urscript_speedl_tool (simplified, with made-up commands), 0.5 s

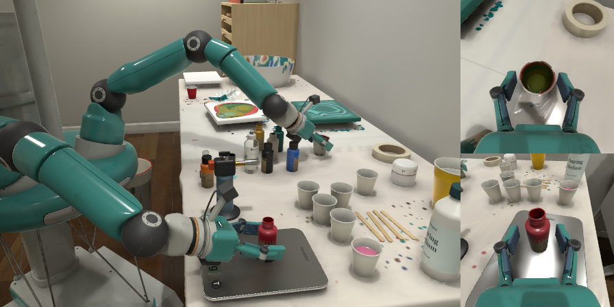R 68 418 541, 86 34 37, 39 0 -92, 64. L 285 433 1054, 69 62 37, 47 1 -88, 71. Camera 473, 0 41 91, 100 1 0

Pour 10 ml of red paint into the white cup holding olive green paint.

right: speedl(in_tool([-0.002, 0.000, 0.005, 0.00, 0.00, 0.00]), a=5)
right: rq_move(170)
left: speedl(in_tool([-0.004, 0.000, 0.012, 0.01, 0.00, 0.00]), a=5)
left: rq_move(136)
